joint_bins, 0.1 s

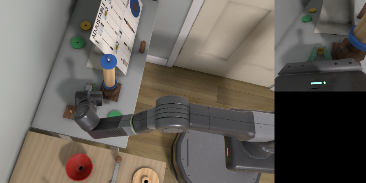R joints -2 82 47 -62 66 -58, 783 -190 29, 7 -80 -59, -100 -9 0, 23. Torso joints 413. Camera 634 228 1132, -5 -35 -94, -99 -7 8

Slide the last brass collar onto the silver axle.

128 124 130 129 129 126 0 128
